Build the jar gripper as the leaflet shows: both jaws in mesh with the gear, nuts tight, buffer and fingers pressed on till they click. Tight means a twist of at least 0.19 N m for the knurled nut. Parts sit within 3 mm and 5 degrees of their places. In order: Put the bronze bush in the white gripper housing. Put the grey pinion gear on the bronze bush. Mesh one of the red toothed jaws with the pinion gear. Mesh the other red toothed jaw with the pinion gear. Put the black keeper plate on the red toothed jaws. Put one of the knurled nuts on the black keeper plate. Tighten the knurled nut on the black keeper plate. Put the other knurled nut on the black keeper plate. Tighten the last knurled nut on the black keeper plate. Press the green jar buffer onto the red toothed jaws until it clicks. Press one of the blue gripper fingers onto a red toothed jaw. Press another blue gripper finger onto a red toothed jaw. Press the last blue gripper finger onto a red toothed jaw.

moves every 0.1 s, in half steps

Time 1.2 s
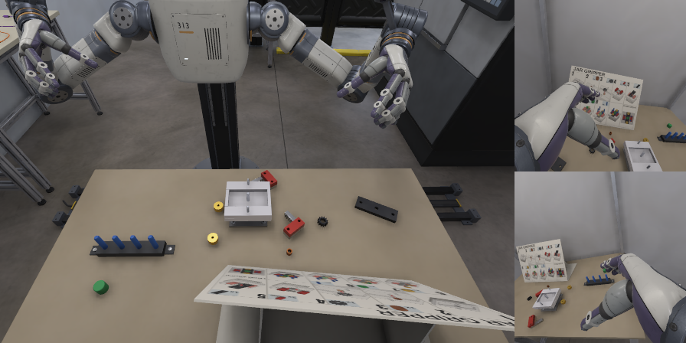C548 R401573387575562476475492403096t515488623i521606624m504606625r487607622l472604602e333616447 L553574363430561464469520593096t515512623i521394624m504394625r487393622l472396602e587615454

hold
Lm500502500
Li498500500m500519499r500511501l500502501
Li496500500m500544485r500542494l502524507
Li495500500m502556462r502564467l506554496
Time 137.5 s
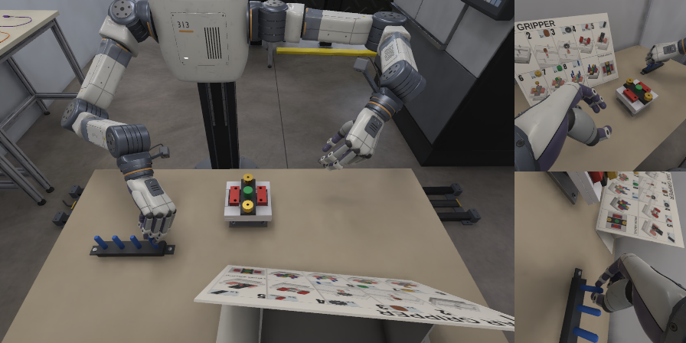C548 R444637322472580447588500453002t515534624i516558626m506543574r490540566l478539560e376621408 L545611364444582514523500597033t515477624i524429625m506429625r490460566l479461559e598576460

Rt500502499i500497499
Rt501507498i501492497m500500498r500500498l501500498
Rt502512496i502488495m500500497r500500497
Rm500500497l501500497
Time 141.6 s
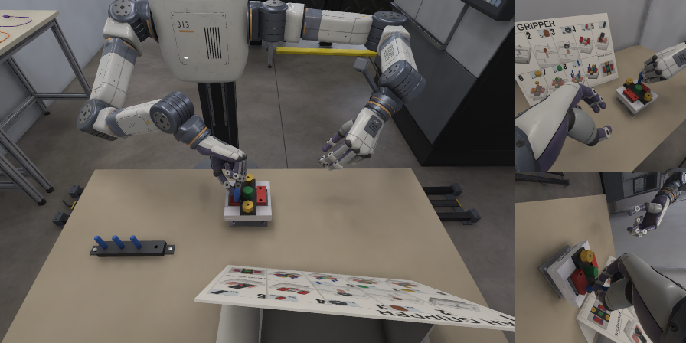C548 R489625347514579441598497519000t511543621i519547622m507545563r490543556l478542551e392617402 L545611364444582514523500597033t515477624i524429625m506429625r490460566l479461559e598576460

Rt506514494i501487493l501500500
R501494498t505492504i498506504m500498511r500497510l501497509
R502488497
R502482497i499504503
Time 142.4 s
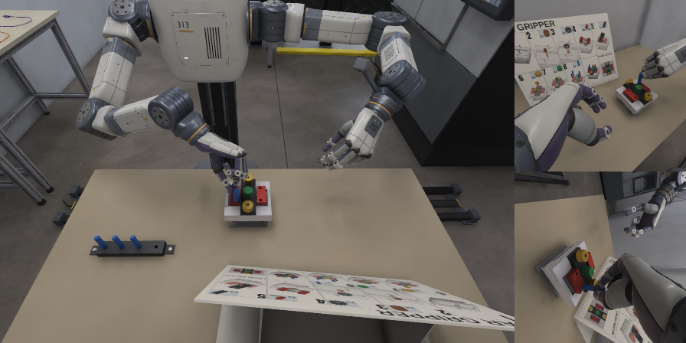C548 R489622347514579441598498519000t511540624i518545623m507543571r490540563l479539558e393615401 L545611364444582513523500597033t515477624i524429625m506429625r490460566l479461559e598576460

Rt508534483m500500497r500500497
R500500500t510525488i504483489m500500497r500500497l501501498
Rt509521489i502491494m500500497r500500497l500500498
Rt509522488i502489493m500500497r500500497l500500498
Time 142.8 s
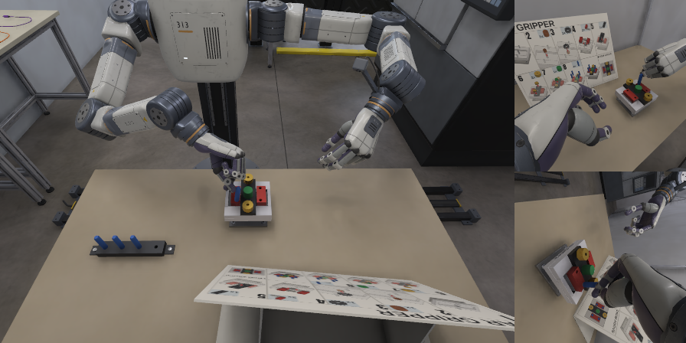C548 R488622346514579441598497519000t510550620i520534617m507543568r490540560l479540555e392615401 L545611364444582514523500597033t515477624i524429625m506429625r490460566l479461559e598576460

hold
Rt508518491i501493495
Rt507502499i499509503m500500502r500500502l500500502
Rt506484503i496526507m500498504r500501505l500499504
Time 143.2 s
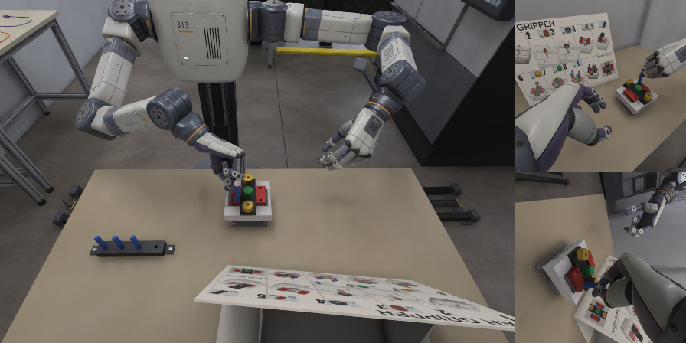C548 R488622346514579441598497519000t509549620i520537618m507543567r490540560l479540554e392615401 L545611364444582514523500597033t515477624i524429625m506429625r490460566l479461559e598576460

Rt504479504i497525507m500500507l500499503
Ri497528508m500501506r500500504
Rl500500502
Ri498516504r500500502
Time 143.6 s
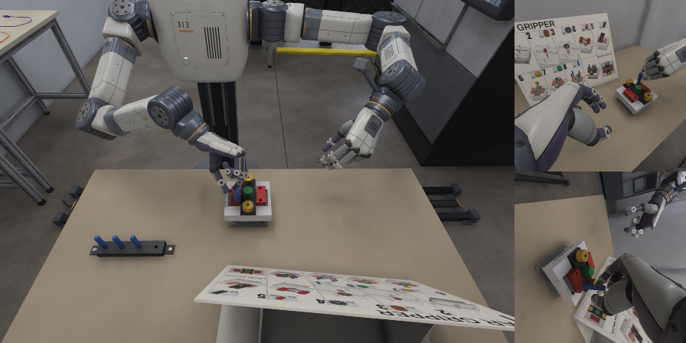C548 R489622347514579441598497519005t513529624i518555622m507544574r490540564l478539558e392615401 L545611364444582513523500597033t515477624i524429625m506429625r490460566l479461559e598576460

Ri498516504r500500502
Rt501499500i497518504l500500502
Ri496519504
Ri495521504
Ri494523504
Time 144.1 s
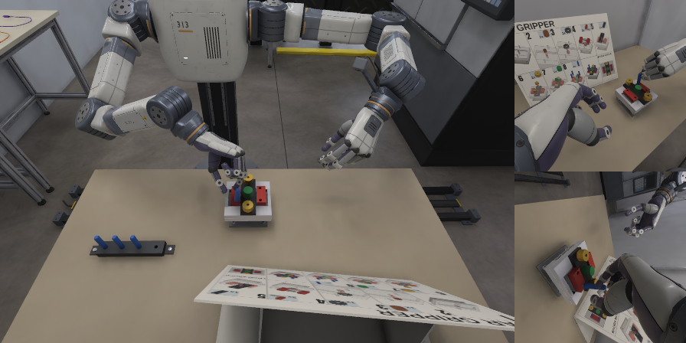C548 R488622347514580441598498519007t514528624i516556623m507544574r490540566l478539560e392615401 L545611364444582513523500597033t515477624i524429625m506429625r490460566l479461559e598576460

Rt501500501i494524504
Ri494526503
Ri494527503
Ri494529503
Ri494530503
Ri494531502
Ri494533502
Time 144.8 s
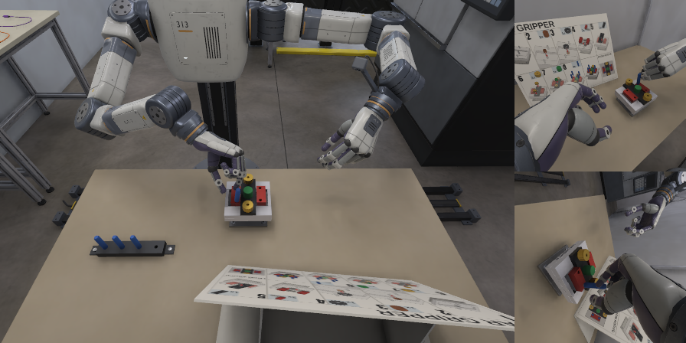C548 R487622347513580441598498519009t515528625i516559624m507544574r490540566l478539560e392615401 L544611364444582513523500597033t515477624i524429625m506429625r490460566l479461559e598576460

Ri494534501
Ri493535501
Ri493536501
R516502494i493536501
R519502493t500503500i494532502
R520502492t500507500i498508503
R523504491i499503502
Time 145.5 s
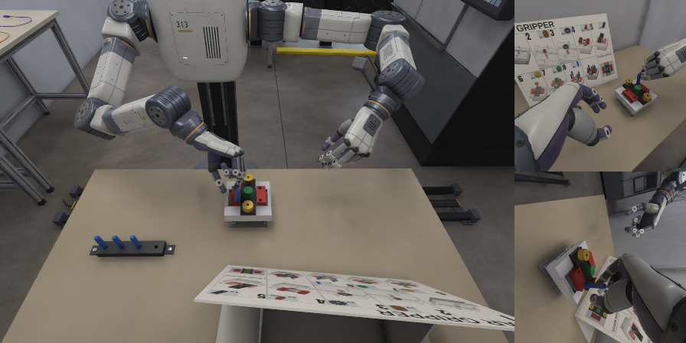C548 R488622347513580441598498519006t515531625i516558624m507544574r490540566l478539560e392615401 L544611364444582513523500597033t515477624i524429625m506429625r490460566l479461559e598576460

Rt500507500i500501502
Rt500506500i499504503
Rt500506500i499506504
Rt500507499i499506504
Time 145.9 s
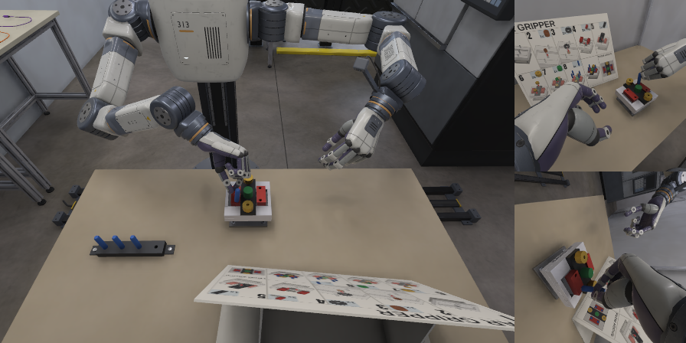C548 R490622347514579441598497520000t515536625i518548622m507544574r490540566l478539560e394615401 L545611364444582513523500597033t515477624i524429625m506429625r490460566l479461559e598576460

Rt500507499i499504503
Ri499503503
Rt501510497i499504501m500499499r500500499l501500499
Rt501512497i499503501m500499497r500500497l501501497
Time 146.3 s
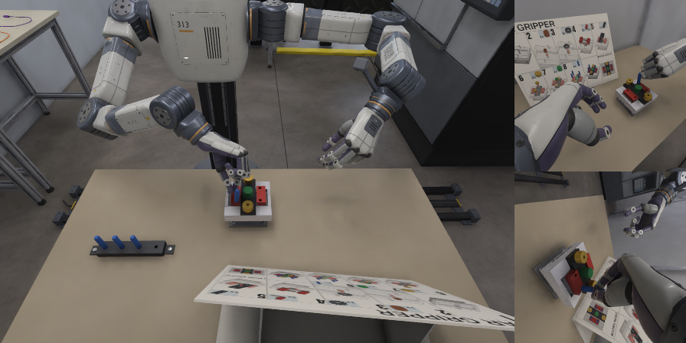C548 R490622347514579441598497519000t514536626i518546623m507544574r490540566l478539560e394615401 L545611364444582513523500597033t515477624i524429625m506429625r490460566l479461559e598576460

Rt501511497i499504501
Rm500500497r500500497l500500497
Ri500504501m500500497r499501498l500500498
Rt501509497i500505501r500500498
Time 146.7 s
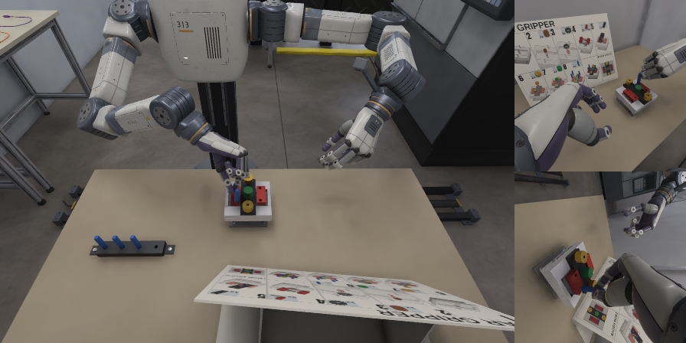C548 R490622347514579441598497519000t514537626i518547623m507543570r490541562l479539556e393615401 L545611364444582513523500597033t515477624i524429625m506429625r490460566l479461559e598576460

R502504497t501503498i499509502m499500500r499500500l500501500
Rt501493499i498517503m500500503r500500502l500500502
Rt500488499i497521503m500500505r500500504l500499504
R502504497t500488499i497522503r500500502l501499503
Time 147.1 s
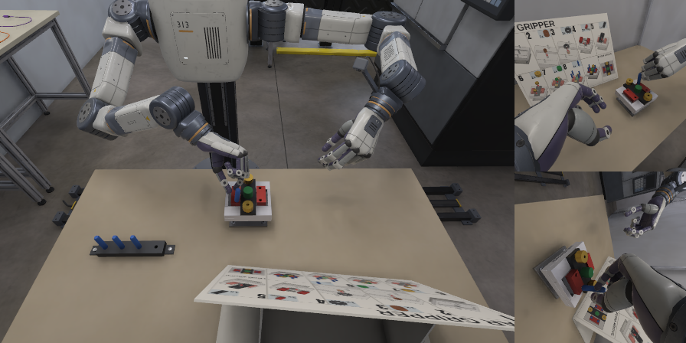C548 R490622347514579441598497519000t515533625i518550622m506543572r490540564l478539558e393615401 L545611364444582513523500597033t515477624i524429625m506429625r490460566l479461559e598576460

Rt500493500i497523504r500500502l500500502
Ri496524505
Ri499505501r500500501
Rt500501500i500497500
